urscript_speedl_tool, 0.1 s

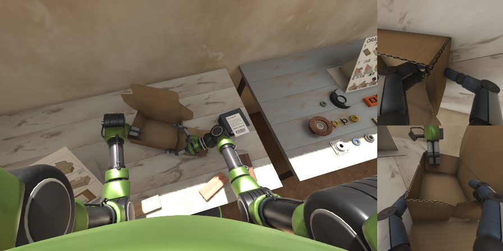R -82 840 342, -91 24 35, 28 -29 91, 111, tips 0 -62 146, 12 62 147, -12 72 143. L -277 876 390, 35 92 15, -91 30 29, 15, tips 0 14 125, 12 -19 130, -12 -17 130. Base. Camera 902, 0 90 44, 100 0 0

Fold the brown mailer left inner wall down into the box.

speedl(in_tool([0.102, -0.015, -0.017, -0.22, -0.05, 0.04]), a=5) # right
rq_move(22) # right
set_thumb([0.000, -0.025, 0.000]) # right
set_index([0.000, 0.021, 0.000]) # right
set_middle([0.000, 0.014, 0.000]) # right
speedl(in_tool([-0.004, 0.004, 0.004, 0.00, 0.00, 0.00]), a=5) # left
rq_move(255) # left
set_thumb([0.000, -0.017, -0.002]) # left
set_index([0.000, 0.015, -0.001]) # left
set_middle([0.000, 0.015, -0.001]) # left
set_base([0.000, 0.000, 0.00])
